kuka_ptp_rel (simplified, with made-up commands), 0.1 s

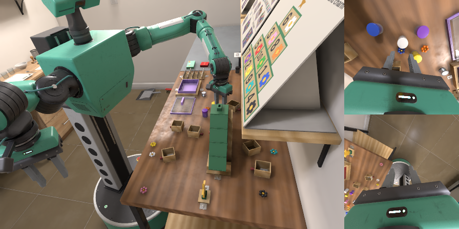R joints 37 116 -23 127 -64 90 -116, 333 -482 317, 0 0 -100, -65 -76 0, 41. L joints 96 50 -112 108 89 -71 -62, 546 252 63, -1 -2 -100, -87 49 0, 39. Torso joints 611. Base. Camera 781 -629 697, -41 69 -59, 90 41 -14

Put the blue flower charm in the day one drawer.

L: PTP_REL {A1 -0.10, A2 -0.11, A3 -0.10, A4 -0.04, A5 -0.41, A6 -0.01, A7 -0.79}
